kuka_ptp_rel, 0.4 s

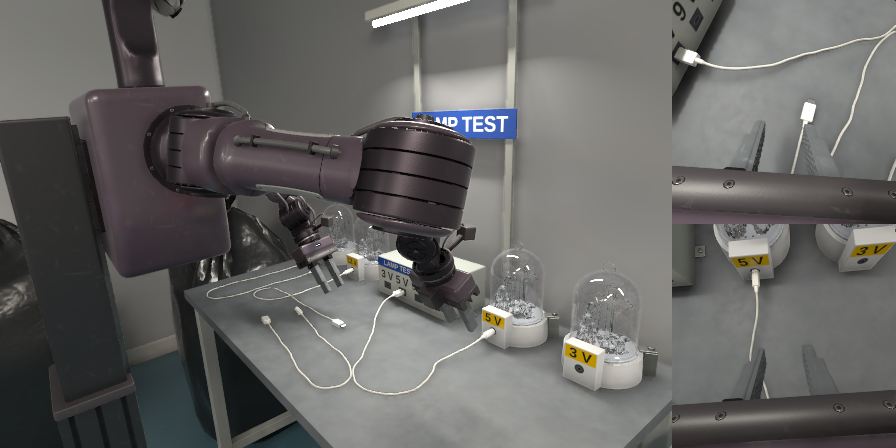R joints 78 78 -98 122 -51 -30 124, 469 -301 932, 48 0 -88, 0 -100 0, 37. L joints 76 55 -105 109 -37 -1 62, 447 92 885, 14 -53 -84, -97 -25 0, 38. Torso joints 781. Base. Camera -113 -792 1329, 53 81 -26, 82 -57 -7

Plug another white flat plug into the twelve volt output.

R: PTP_REL {A1 0.01, A2 0.05, A3 0.00, A4 0.12, A5 -0.02, A6 -0.06, A7 0.04}
L: PTP_REL {A1 -1.51, A2 -5.57, A3 -1.14, A4 -2.79, A5 -0.18, A6 3.89, A7 -8.29}
